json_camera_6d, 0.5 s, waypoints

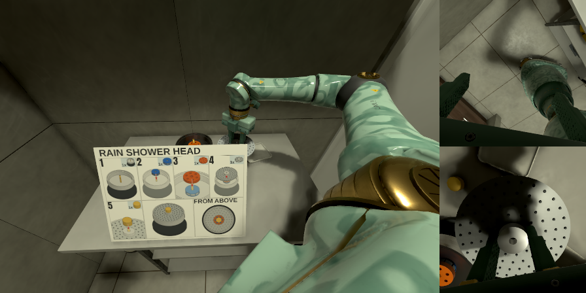R 66 -18 607, 1 75 66, 79 40 -46, 36. L -470 233 33, 0 74 67, 76 -44 49, 110. Base. Head -41 42. Camera 547, 0 -74 -67
{"right": {"position": [0.066, -0.018, 0.607], "rotation": [0.610, -0.529, 0.590, 0.793, 0.400, -0.460], "gripper": 0.036}, "left": {"position": [-0.470, 0.233, 0.033], "rotation": [-0.655, -0.506, 0.561, 0.755, -0.439, 0.486], "gripper": 0.110}, "base": [0.000, 0.000, 0.000], "head": [-0.716, 0.733]}

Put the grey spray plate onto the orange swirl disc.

{"right": {"position": [-0.057, -0.050, 0.618], "rotation": [0.609, -0.530, 0.590, 0.793, 0.404, -0.455], "gripper": 0.023}, "left": {"position": [-0.470, 0.234, 0.033], "rotation": [-0.655, -0.506, 0.561, 0.755, -0.441, 0.485], "gripper": 0.110}, "base": [0.000, 0.000, 0.000], "head": [-0.716, 0.733]}
